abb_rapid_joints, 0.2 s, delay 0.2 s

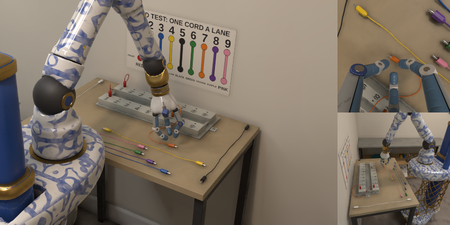R joints 7 33 -11 124 -26 21 -86, 423 -172 50, 2 -26 -96, -7 96 -27, 21, tips 0 -18 146, 16 10 147, -16 10 147. Torso joints 527. Base. Camera -867 -802 940, 78 39 -49, 47 -88 5
MoveAbsJ [7.1,32.6,-10.8,124.0,-25.5,20.5,-86.2], vmax, fine, tool0;
g_MoveTo 21.1;
Set_thumb [0.0,-18.3,146.5];
Set_index [16.0,9.7,146.7];
Set_middle [-16.0,9.5,146.6];
Set_torso [527.4];
Set_base [0.0,0.0,0.0];

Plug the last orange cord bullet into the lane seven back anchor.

MoveAbsJ [6.5,34.5,-11.4,123.9,-26.1,18.6,-85.5], vmax, fine, tool0;
Set_thumb [0.0,-18.6,146.6];
Set_index [16.4,9.2,146.8];
Set_middle [-15.8,9.4,146.5];
Set_base [0.0,-0.1,0.0];
